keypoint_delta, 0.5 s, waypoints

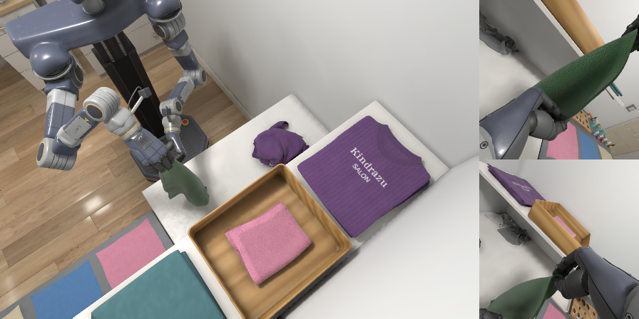R -221 808 318, 13 99 -11, 76 -17 -62, 0, tips 14 43 122, 22 56 125, 4 56 125, -13 51 122, -27 53 109. L -283 1016 374, -53 15 -83, -85 -16 51, 0, tips 15 -35 125, 20 -50 125, 5 -50 126, -13 -47 122, -27 -49 109. Base. Camera 1286, 0 93 37, 100 0 0

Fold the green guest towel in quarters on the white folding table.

R498501498501499499501499499t503516493i499489496m500495498r500501500l500501500 L518488505496515506504514501t502477491i499514495m500507497r500500500l500500500 B500500500
